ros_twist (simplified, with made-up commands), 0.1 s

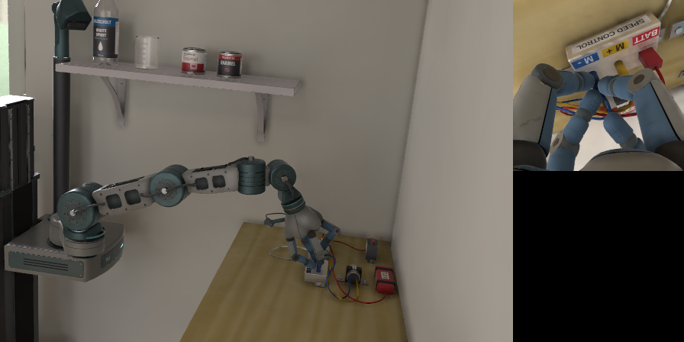R 799 -107 62, 46 14 -88, 78 41 48, 22, tips 0 -20 157, 13 0 156, 0 21 124, -7 0 155. Base. Camera 803 -1597 678, -12 96 -25, 99 15 9

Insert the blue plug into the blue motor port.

twist: {linear: {x: 0.004, y: 0.004, z: -0.003}, angular: {x: 0.00, y: 0.00, z: 0.00}}
gripper: {position: 0.025}
thumb: {thumb_x: 0.000, thumb_y: -0.030, thumb_z: 0.000}
index: {index_x: 0.057, index_y: 0.000, index_z: 0.016}
middle: {middle_x: 0.000, middle_y: 0.000, middle_z: 0.000}
ring: {ring_x: -0.088, ring_y: 0.000, ring_z: 0.027}
cmd_vel: {linear: {x: 0.000, y: 0.000}, angular: {z: 0.00}}
